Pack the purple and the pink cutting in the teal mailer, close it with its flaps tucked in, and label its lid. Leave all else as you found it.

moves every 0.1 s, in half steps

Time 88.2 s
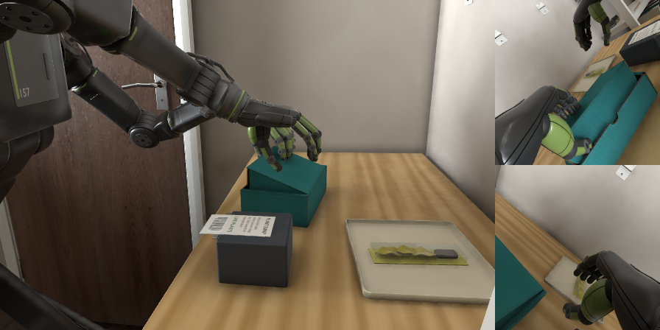C516 R520545424534594508594466502050t515514624i521580626m504579625r487580622l473582610e445477359 L514561478530592475438539568053t515486624i521417626m504420625r488424622l472422609e421550536

L498500502503498514500t499500500i500501500m500501500
L496502502509494523500t500502500i500498500m500498500r500498500l500498500
L496502498517490525500t500504500i500496500m500497500r500496500l500496500
L494502496521486525500i500496500m500497500r500495500l500495500
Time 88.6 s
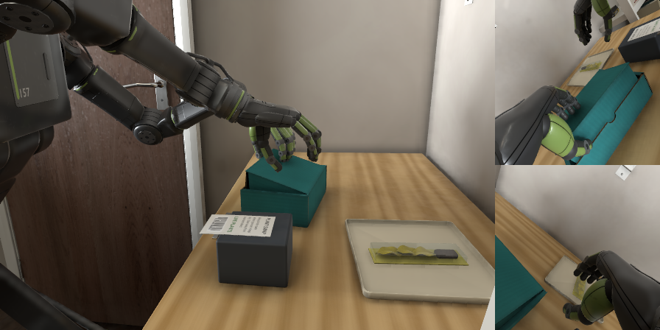C516 R520545424534594508594466502050t515514624i521580626m504579625r487580622l473582610e445477359 L514561479519596481431526568057t515488624i521415626m504417625r488422622l472420609e426547535

L494502494521484525500m500498500r500497500l500497500
L492506494519482521500i500501500m500499500
L492508494515478519500i500503500
L492510494511478515500
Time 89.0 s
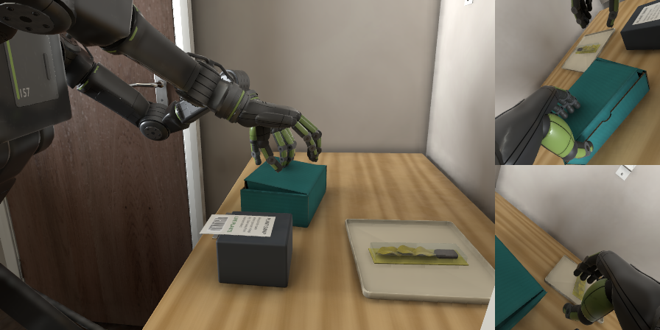C516 R520546424534594508594466502050t515514624i521580626m504579625r487580622l473582610e445477359 L512562478505600496420506559062t515490625i521414626m504414625r487419622l472417609e431543531

L494512494507480510500
L494512496504484506500
Lm500502501
L496502500500498500500
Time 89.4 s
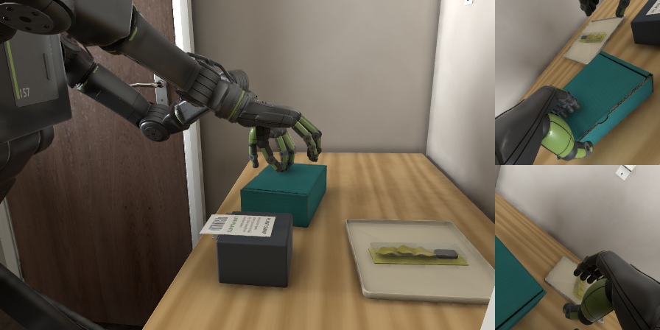C516 R520546424534594508594466501050t515514624i521580626m504579625r487580622l473582610e445477359 L511564477500600500413500550061t515490624i521415626m504413625r487419622l472417609e432544529

L498500500
hold
L498502500m500503500
L498508500
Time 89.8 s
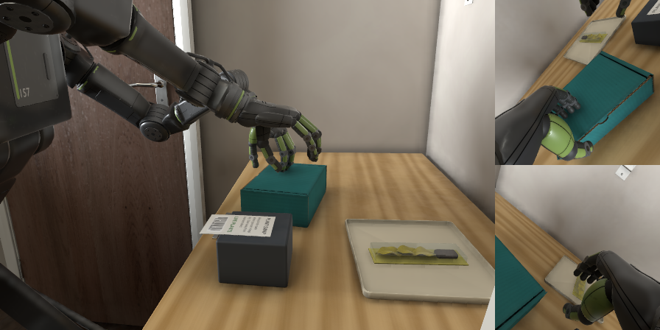C516 R520545424534594508594466501050t515514624i521580626m504579625r487580622l473582610e445477359 L511564477500600500413501550061t515490624i521415626m504414626r487419622l472417609e432544529

L498510502
L496510502
L496510502
L496512502m500503500
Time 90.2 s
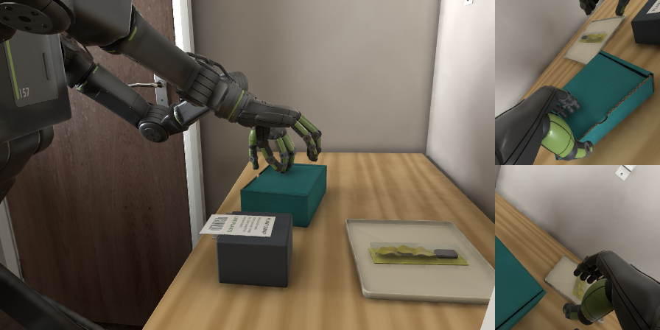C516 R520545424534594508594466501050t515514624i521580626m504579625r487580622l473582610e445477359 L511565477501600499413502550061t515490624i521415626m504414625r487419622l472417609e432544529

L498514502
hold
L496514502
hold
Li500499500m500502501
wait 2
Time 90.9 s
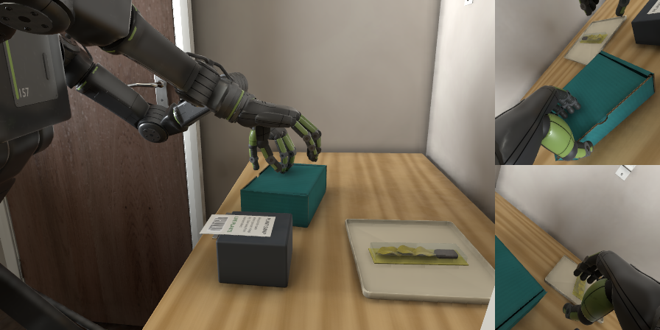C516 R520545424534594508594466501050t515514624i521580626m504579625r487580622l473582610e445477359 L512565477502600499413503550060t515490624i521416625m504415625r487419622l472417609e431544529

R489490509504500492500t500509500i500490500m500491500r500490500l500492500 L496508502504498506500
R475482517507498484500t500505500i500497500m500499500r500494500l500494500 L496502502504496506500i500498500
R453490515507496476500t501514498i500493499m500497500r500495500l500494500 L496498502504496506500m500502501
R433502512510494471500t500503500i500495500m500495500r500496500l500497500e488542467 L496492502i500499500
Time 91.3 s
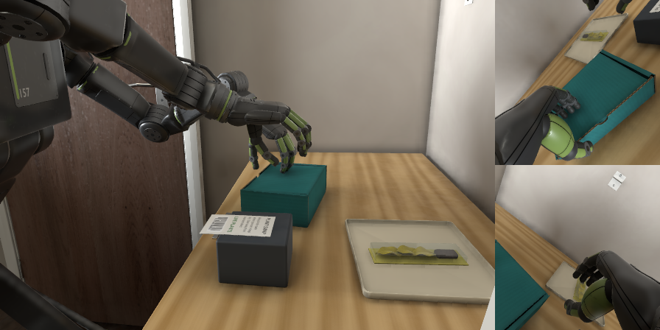C516 R516543427543589511590456501038t515522624i521574625m504576625r487574622l473576610e444480356 L511565477500600500412500548061t515490624i521414626m504415626r487419622l472417609e432544528

R414518505512494467500t500502500i500495500m500495500l500497500e484556461 L496484502502498504500i500501500
R400528496512494465500m500495500l500497500e482570463 L496472502t500501500i500501500m500501500r500499500l500499500
R395538488512494465500t500508499i500496499m500499500e476584463 L500458500m500498500r500495500l500495500
R395540480512492467500t500500501i499500500m500499500e462596458 L508448502500506500500m500498499
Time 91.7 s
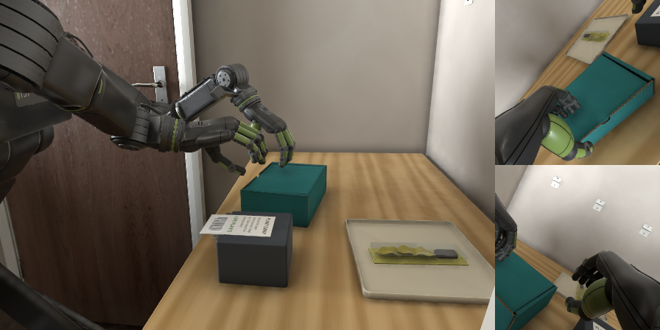C516 R497548426563575521576435500029t515526624i521568625m504570625r487570622l473572610e440494348 L511560477498600501412498547060t515491624i521415625m504416626r487418622l472415609e434542528

R400542470512492467500t500505499i500497499m500498499e445604451 L534454502500516500500t500501500
R402542460512492467500t500496500i500502500m500499500e425602444 L558462501498524498500
R409538447510492465500t500497500e413584443 L570470500498528498500
R420532437510490465500i500502501e407560446 L568472502498528498500
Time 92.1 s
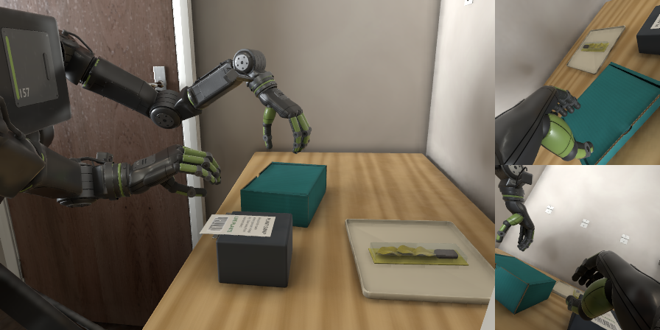C516 R478555419578555530558419497028t515526624i521568625m504569625r487570622l473572610e425514337 L522552477498600501420498560062t515491625i521415626m504415625r487414622l472412609e443532524

R434524430508490466500e415534453 L556478503498524498500
R450514429508490468500e424514457 L540484502500518498500
R468506436508492474500 L520490501500510498500
R481500451505494482500 L506494502
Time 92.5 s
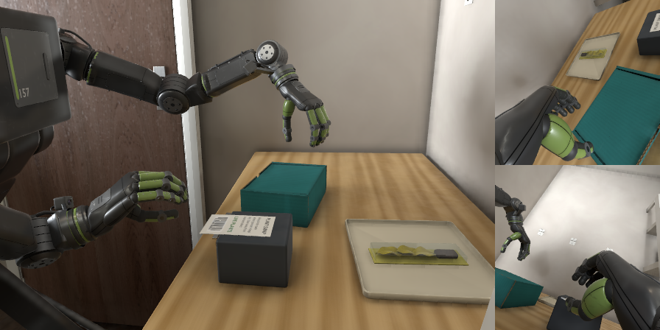C516 R467558404586534538538408495030t515524624i521569626m504569625r487570622l473572610e409518328 L531549477499600501429499571062t515491625i521415625m504415625r487414622l472412609e449522519

R492498473503496490500
hold
hold
hold
